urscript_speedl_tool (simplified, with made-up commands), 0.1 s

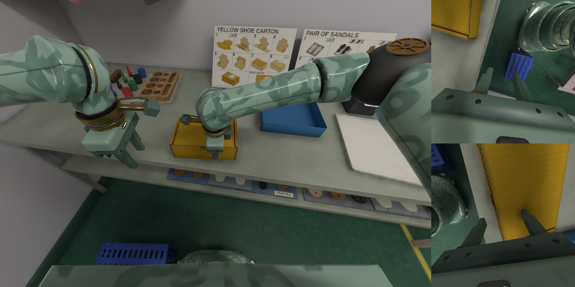R 0 411 314, 1 97 26, 2 -26 97, 76. L -201 312 206, 1 100 0, 0 0 -100, 44. Base. Head 0 52. Camera 496, 0 79 61, 100 0 0

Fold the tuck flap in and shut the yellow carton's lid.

right: speedl(in_tool([-0.008, 0.051, -0.194, 0.00, 0.00, 0.00]), a=5)
right: rq_move(79)
left: speedl(in_tool([0.000, 0.000, 0.000, 0.00, 0.00, 0.00]), a=5)
left: rq_move(154)
set_base([0.000, 0.000, 0.00])
set_head([0.00, 0.00])
